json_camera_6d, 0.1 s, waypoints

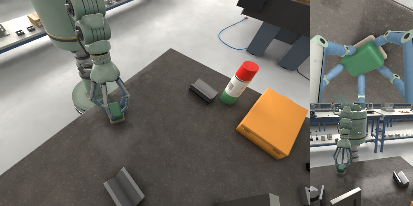R -158 25 610, 6 81 58, 93 -25 25, 52, tips 0 -27 191, 42 -14 190, 20 28 191, -20 28 191, -41 -13 191. Camera 550, 6 -59 -80
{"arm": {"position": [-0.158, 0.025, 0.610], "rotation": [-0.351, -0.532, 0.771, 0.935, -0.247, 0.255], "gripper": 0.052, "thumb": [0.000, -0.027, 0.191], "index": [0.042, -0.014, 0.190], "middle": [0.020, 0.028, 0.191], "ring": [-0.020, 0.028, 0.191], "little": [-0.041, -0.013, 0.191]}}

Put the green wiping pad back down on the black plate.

{"arm": {"position": [-0.144, 0.023, 0.617], "rotation": [-0.349, -0.532, 0.772, 0.935, -0.246, 0.254], "gripper": 0.037, "thumb": [-0.001, -0.008, 0.185], "index": [0.019, -0.016, 0.187], "middle": [0.007, 0.018, 0.187], "ring": [-0.013, 0.005, 0.184], "little": [-0.009, -0.013, 0.183]}}
